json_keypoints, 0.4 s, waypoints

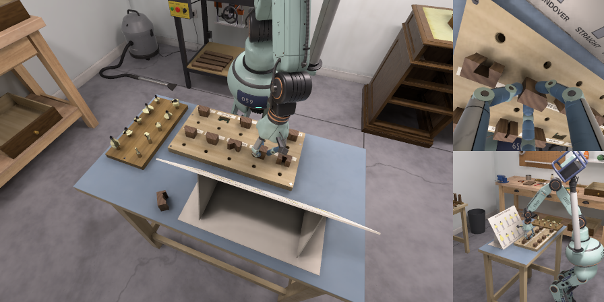R 386 139 36, 3 -13 -99, 1 -99 13, 25, tips 0 -19 146, 19 10 146, -19 10 146. Base. Camera 845 191 612, -57 -23 -79, -36 93 -1
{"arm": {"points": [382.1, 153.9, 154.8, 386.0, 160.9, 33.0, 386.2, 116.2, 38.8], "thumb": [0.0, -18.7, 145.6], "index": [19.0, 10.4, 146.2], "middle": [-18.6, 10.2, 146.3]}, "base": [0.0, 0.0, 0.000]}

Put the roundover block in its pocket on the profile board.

{"arm": {"points": [387.7, 140.3, 147.0, 387.4, 150.9, 26.5, 387.4, 120.3, 27.7], "thumb": [0.0, -16.6, 145.4], "index": [12.0, 7.0, 143.6], "middle": [-11.7, 6.8, 143.7]}, "base": [0.1, 0.0, 0.000]}
